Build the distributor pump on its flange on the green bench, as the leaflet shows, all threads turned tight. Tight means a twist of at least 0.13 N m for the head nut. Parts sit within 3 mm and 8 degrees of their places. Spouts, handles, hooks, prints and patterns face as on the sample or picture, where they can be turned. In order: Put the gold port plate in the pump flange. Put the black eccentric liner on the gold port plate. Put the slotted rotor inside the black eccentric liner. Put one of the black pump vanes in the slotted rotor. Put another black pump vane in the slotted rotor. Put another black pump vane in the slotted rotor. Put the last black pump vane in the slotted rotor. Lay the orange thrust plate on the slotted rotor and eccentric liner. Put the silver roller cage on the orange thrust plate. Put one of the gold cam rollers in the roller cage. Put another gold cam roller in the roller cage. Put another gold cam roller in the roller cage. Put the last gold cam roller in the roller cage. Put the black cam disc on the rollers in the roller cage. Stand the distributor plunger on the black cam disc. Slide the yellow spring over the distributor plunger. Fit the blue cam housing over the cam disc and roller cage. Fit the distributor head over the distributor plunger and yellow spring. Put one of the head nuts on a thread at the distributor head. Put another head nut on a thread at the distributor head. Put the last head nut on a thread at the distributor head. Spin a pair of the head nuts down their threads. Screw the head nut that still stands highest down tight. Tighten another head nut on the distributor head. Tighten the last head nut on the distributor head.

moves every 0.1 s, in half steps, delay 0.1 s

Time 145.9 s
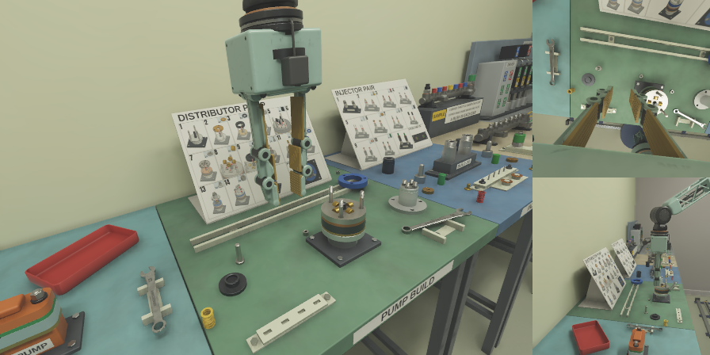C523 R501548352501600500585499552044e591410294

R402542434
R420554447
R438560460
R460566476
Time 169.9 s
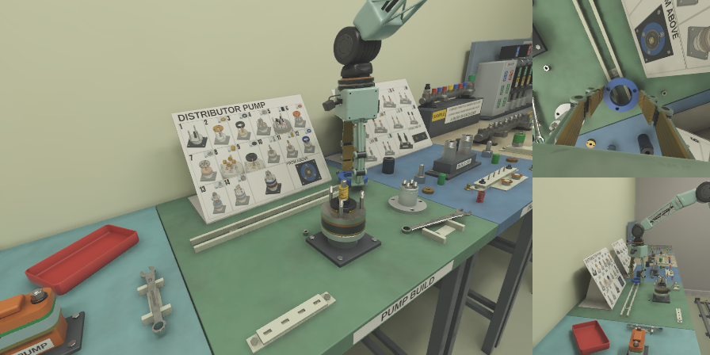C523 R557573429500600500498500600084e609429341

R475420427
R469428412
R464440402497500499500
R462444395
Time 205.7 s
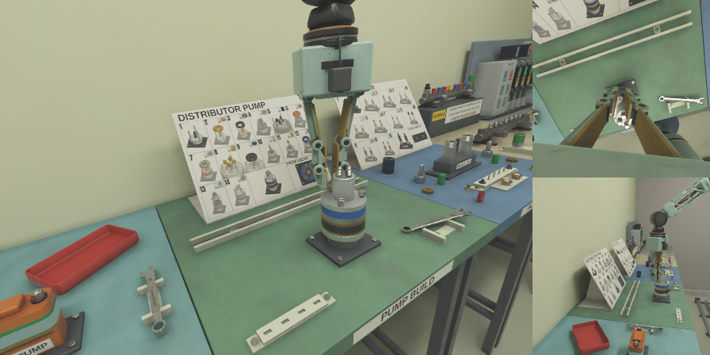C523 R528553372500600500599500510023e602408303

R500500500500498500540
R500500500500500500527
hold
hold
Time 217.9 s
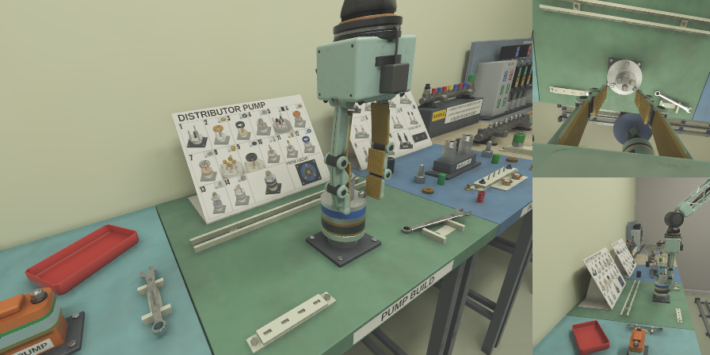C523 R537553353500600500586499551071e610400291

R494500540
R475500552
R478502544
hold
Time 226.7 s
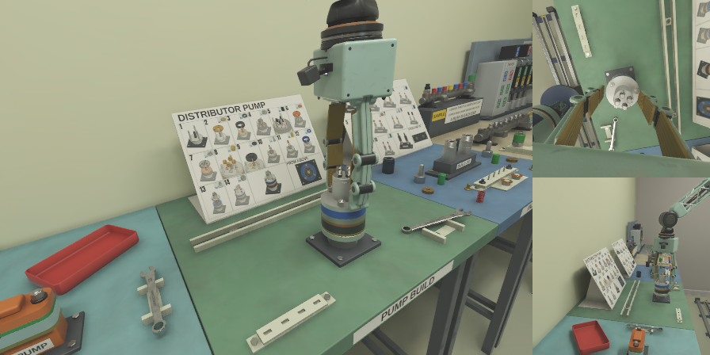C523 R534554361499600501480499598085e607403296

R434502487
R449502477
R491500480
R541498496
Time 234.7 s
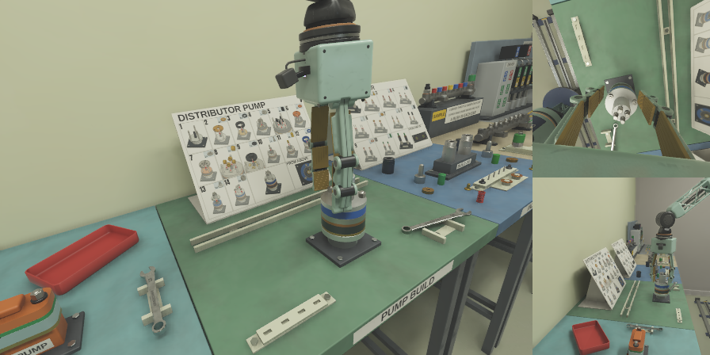C523 R526554359501600501480499598085e602405296

R552500504
R529498498
hold
hold
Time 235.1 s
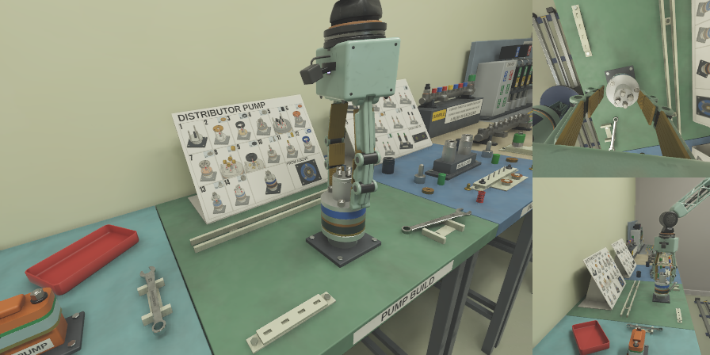C523 R534553361499600501480499598085e608402295

hold
hold
hold
R504484495
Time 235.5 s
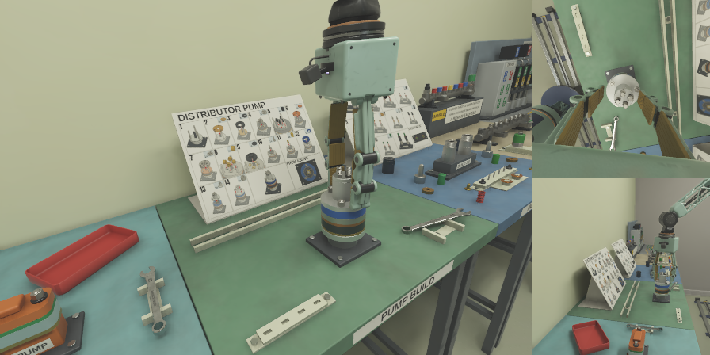C523 R534553361500600501481499598085e607402295

R503464496497502499500
R499438498497510499500
R490430512500524500500
R479444525500546500500
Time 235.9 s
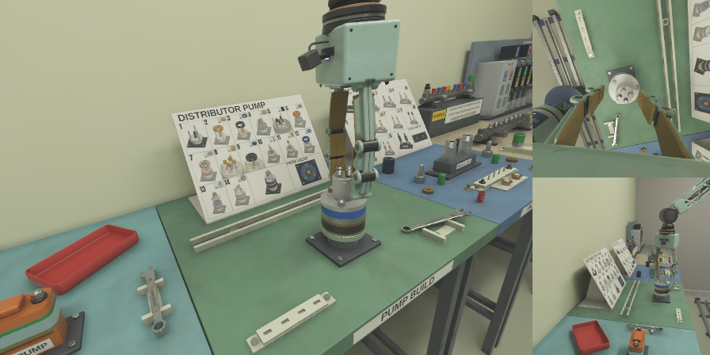C523 R534547360500600500484500599085e609401293

R470470534500564500500
R466510538498570501500
R471536536500564500500
R480558526500546500500
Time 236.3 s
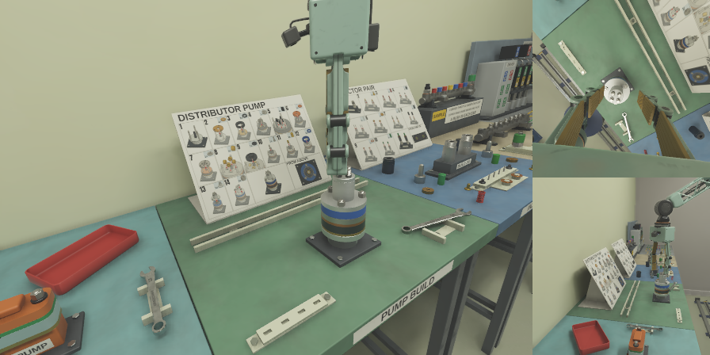C523 R529539367500600500524500597084e607403296

R487564514501526502500
R496552505
R498536501503502501460
R502516499503500501460
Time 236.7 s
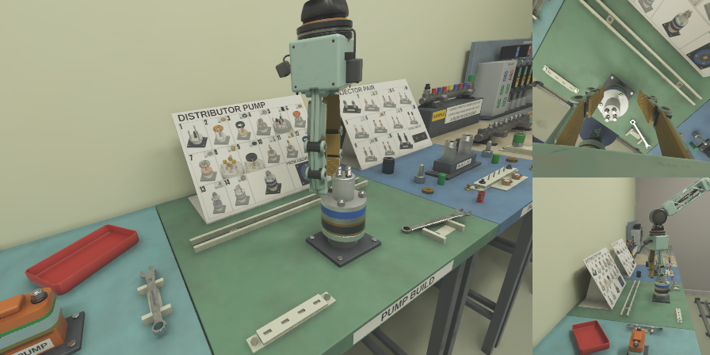C523 R525552370500600499546500589085e601408302

R500506500501500502460
R502498499501500502460
R500498500500500500460
R500500500500500500460
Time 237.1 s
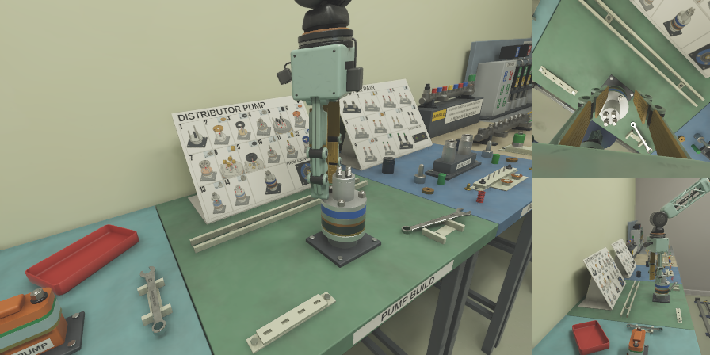C523 R526554370500600500546500589057e601408302

R501500502500500500460
R500500500500500500471
hold
R500500500
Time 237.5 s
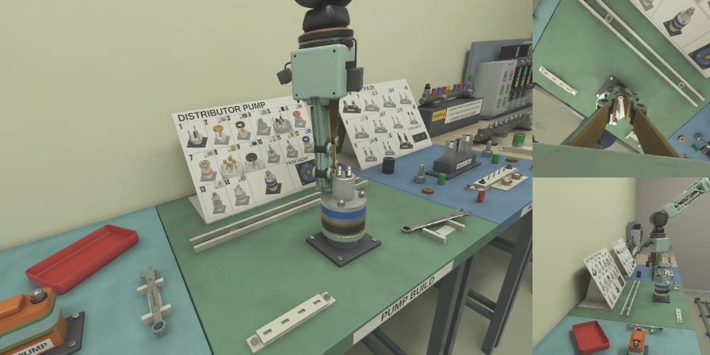C523 R526554370500600500546500589011e601408302

R500500500500502500500
R501500502500518500500
R502500504500536500500
R502500504500550500500
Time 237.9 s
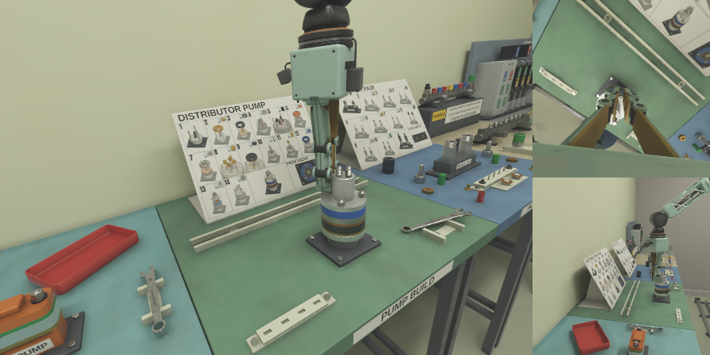C523 R526554371500600500550500587010e601408302

R504500503500556500500
R504500503500560500500
R504500503500558500500
R504500503500552500500
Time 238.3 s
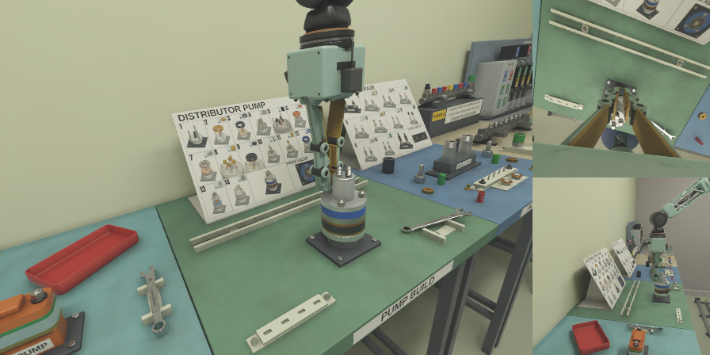C523 R526554371500600500579500562011e601408303

R504500503500544500500
R503500501500528500500
hold
hold
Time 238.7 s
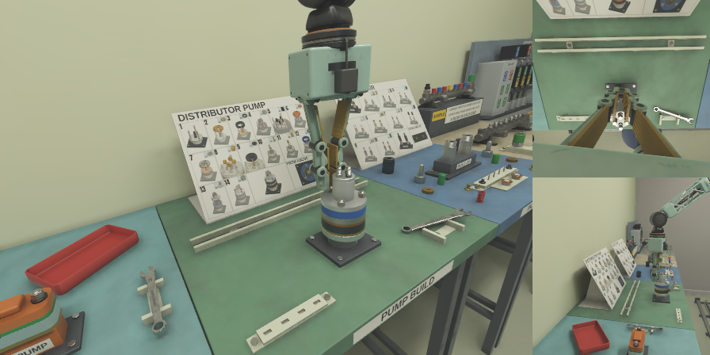C523 R527554372500600500593500537011e602408303

R500500500500516500500
R503500501500528500500
R503500501500532500500
R503500501500528500500
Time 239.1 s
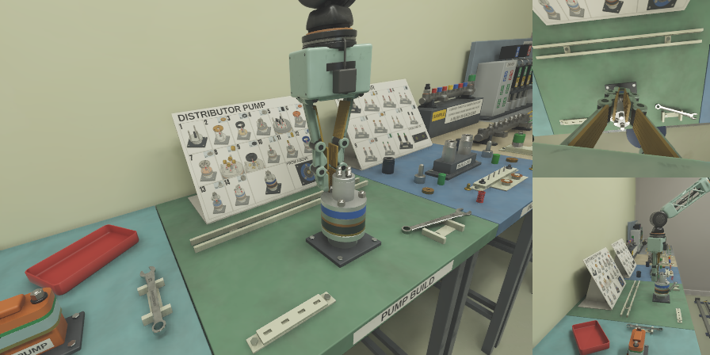C523 R527554372500600500596500528011e602408303

R501500502500518500500
hold
hold
R500500500502502499511
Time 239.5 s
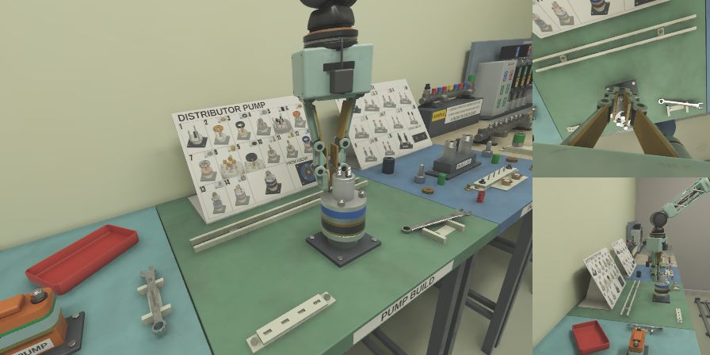C523 R528554372499600500599501516012e602408303

hold
hold
hold
hold
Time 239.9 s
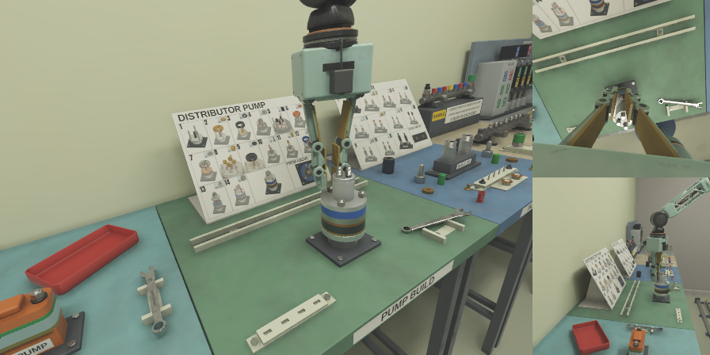C523 R528554372500600501599500515023e602408303

hold
R500482500
R499458498
R501428493
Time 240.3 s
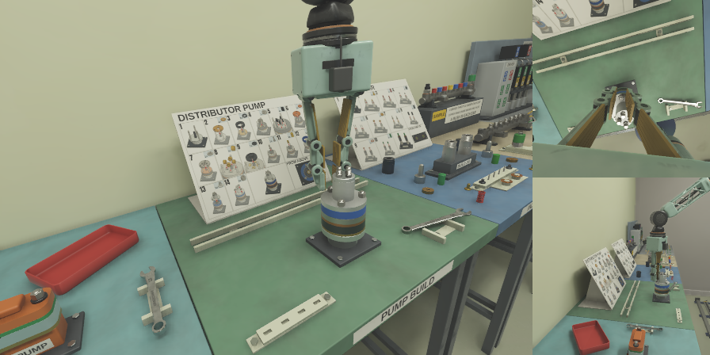C523 R528551372500600501599500515023e602408302

R502414483499496498500
R505420463497492499500
R507444444497488499500
R511480426499486498500
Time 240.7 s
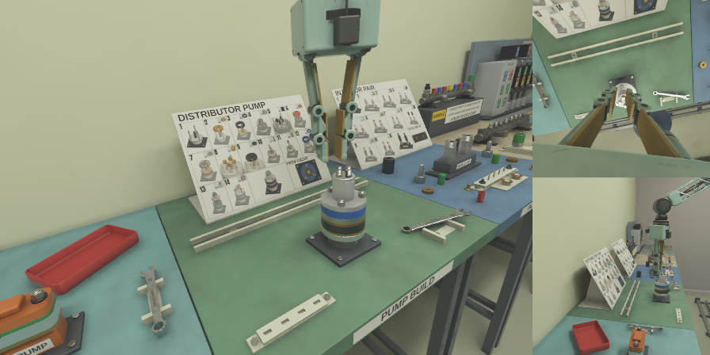C523 R528535367500600500598500519023e608402296

R510510420499484498500
R507540437497488499500
R504560464497492499500
R503574485
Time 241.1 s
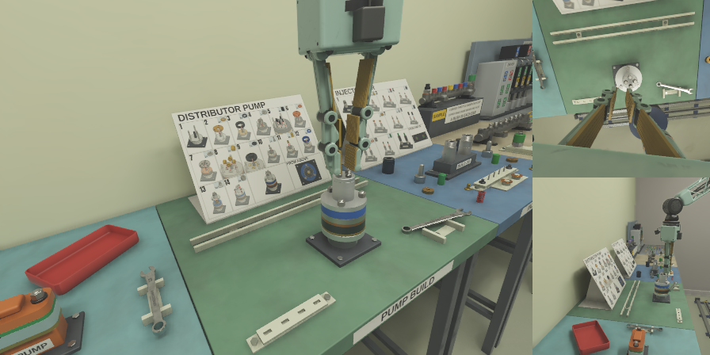C523 R530538352500600501596500528023e611398287

R502574495
R500558500
R500538500498500501477
R500516500501500502500
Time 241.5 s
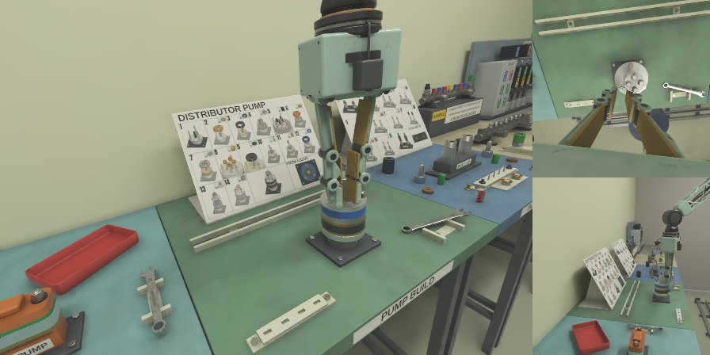C523 R530552351501600500596499529023e606401290

hold
hold
hold
hold
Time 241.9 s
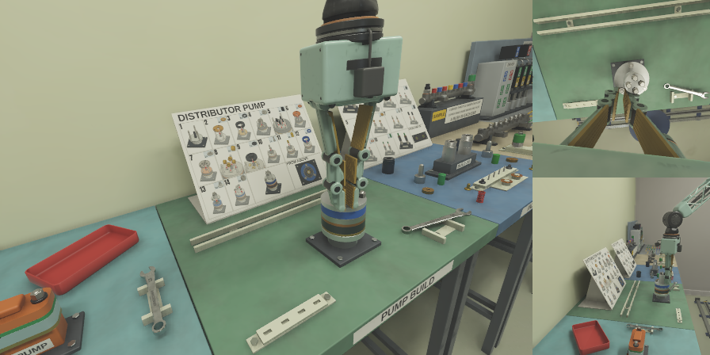C523 R530554351500600500596500529011e606402291

R500498500500502500500
R497498499500518500500
R497498499500534500500
R495498498500546500500
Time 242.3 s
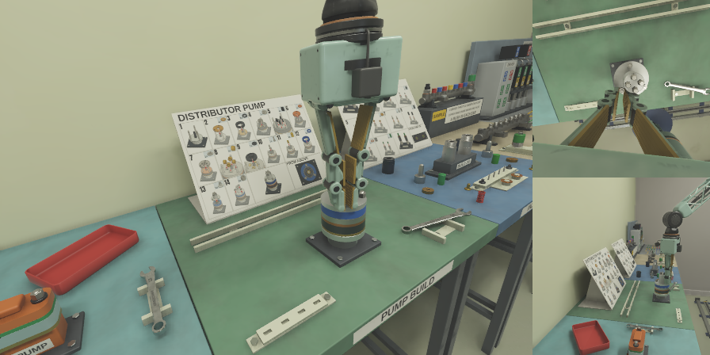C523 R530554351500600500598500521011e606402291

R495498498500552500500
R495498498500554500500
R494498501499554503500
R496498500499550503500
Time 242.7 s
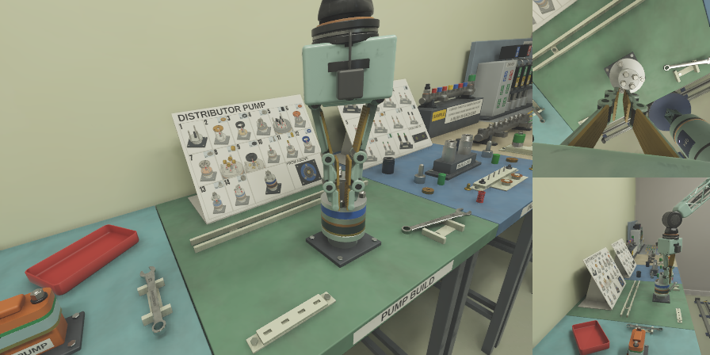C523 R529554351501600500599499485011e605402291

R496498500501540502500
R496498500500524500500
R497498499500510500500
hold
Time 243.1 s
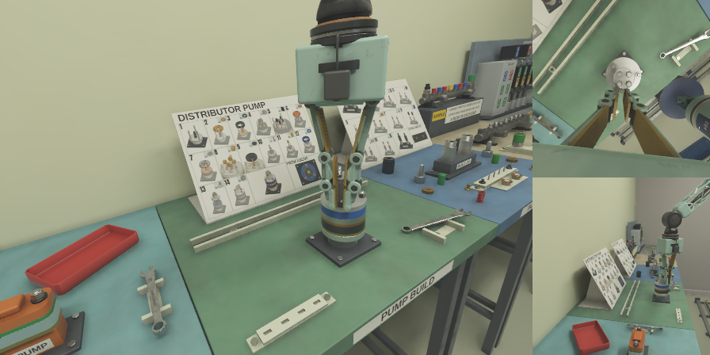C523 R528554352501600500593499463011e604402291

hold
R497498499500514500500
R496498500500528500500
R496498500501532502500
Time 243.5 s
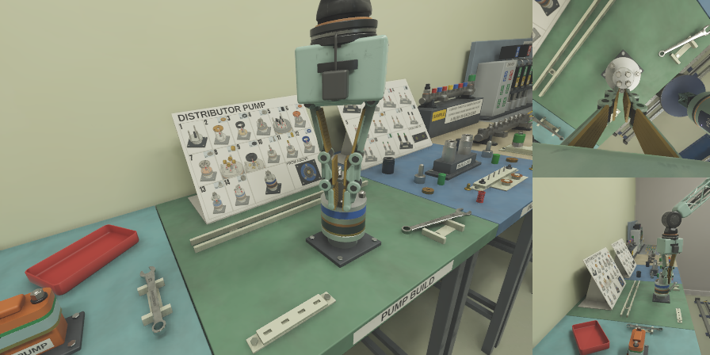C523 R528554352501600500590499457011e604402291

R496498500501528502500
R497498499501518502500
R498498501
hold
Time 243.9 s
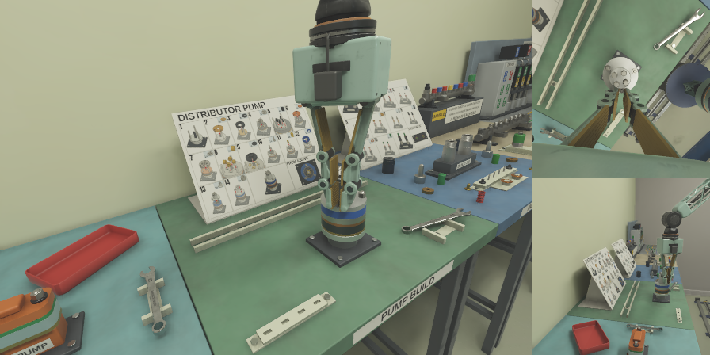C523 R528554352500600500583500444011e604402291

hold
R498498501500514500500
R496498502500528500500
R496498502500532500500
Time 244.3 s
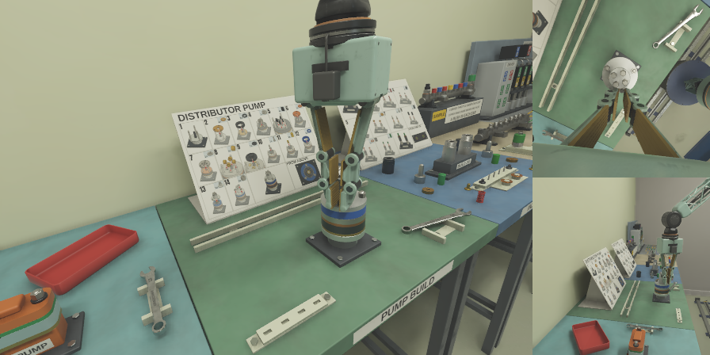C523 R528554352501600500580500440011e604402291

R496500502501528502500
R498500501501518502500
hold
hold
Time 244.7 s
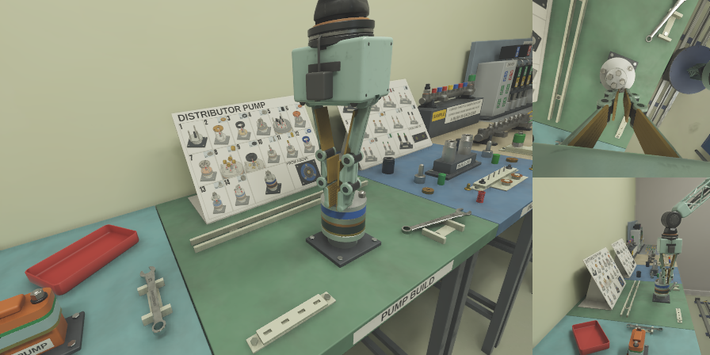C523 R527554352500600500569500428012e604403292

R499500503500520500500
R497500504500536500500
R497500504500544500500
R497500504501540502500
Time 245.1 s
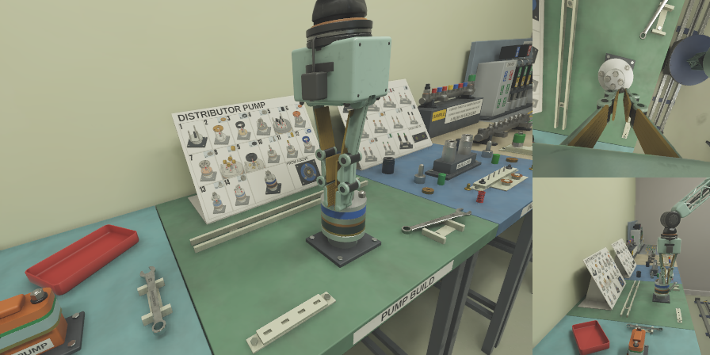C523 R527554352501600499556499417012e604403292

R497500504501524502500
R498500501
hold
hold
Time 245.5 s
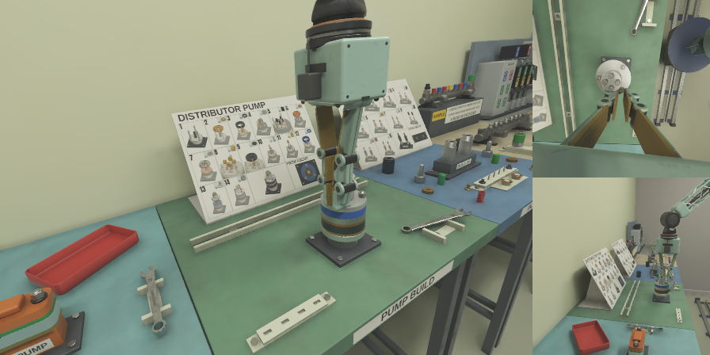C523 R527554353500600500543499410012e603403292

R498500501501500502510
hold
hold
hold
R502500499500486500500
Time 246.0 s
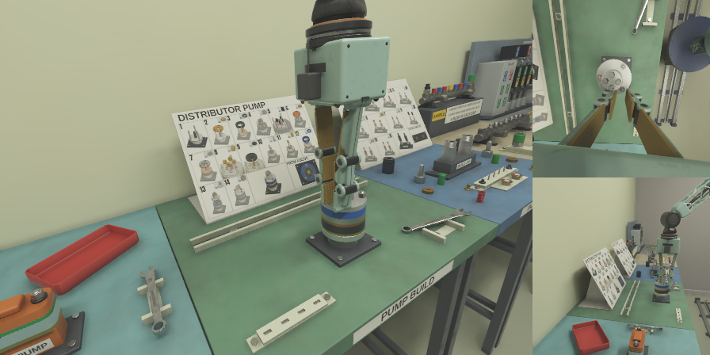C523 R527554353500600500543500410022e604403292

R503500496500462500500
R504500495500440500500
R506500494500426500500
R506500494500420500500
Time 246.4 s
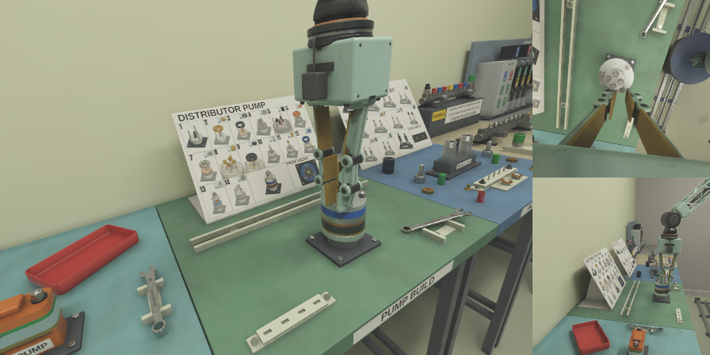C523 R527554352500600500564500423022e604403292

R507500496500418500500
R505500497500420500500
R506500499500434500500
R504500498499454498478
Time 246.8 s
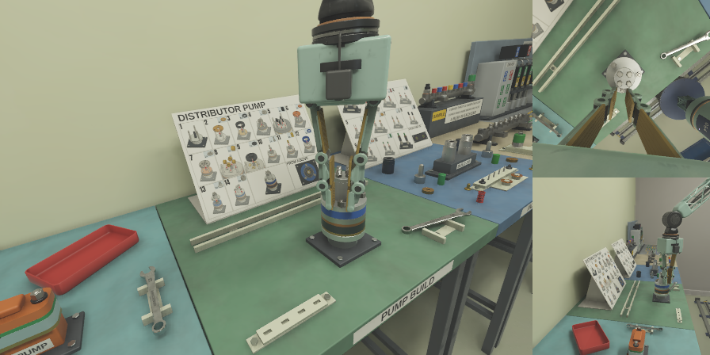C523 R528554351500600500596500471022e605402291

R503500501499476498500
R500500500500492500500
hold
hold
